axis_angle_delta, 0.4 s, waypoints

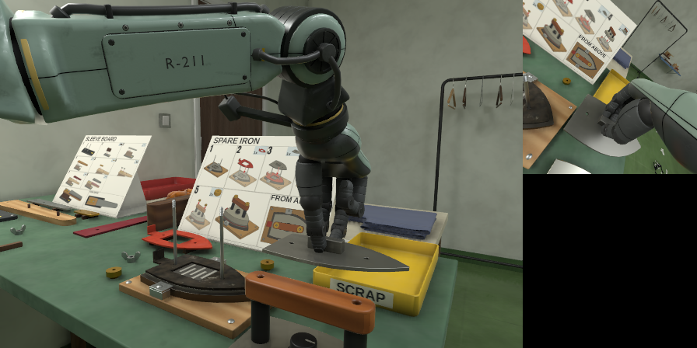R 613 -328 966, 0 1 -100, 99 -12 -1, 10, tips 19 41 148, 30 70 150, 8 71 150, -13 51 67. Base. Camera 165 -450 1108, 89 44 -12, 44 -90 0

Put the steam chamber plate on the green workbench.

position: 0.0 -2.2 -7.9; rotation: -0.83 -0.51 -0.22 0.7; gripper: 0.0; thumb: 0.4 2.6 -1.0; index: -0.2 -1.5 -0.6; middle: -0.1 -1.0 -0.4; ring: 0.0 0.0 0.0
base: 0.0 0.0 0.0
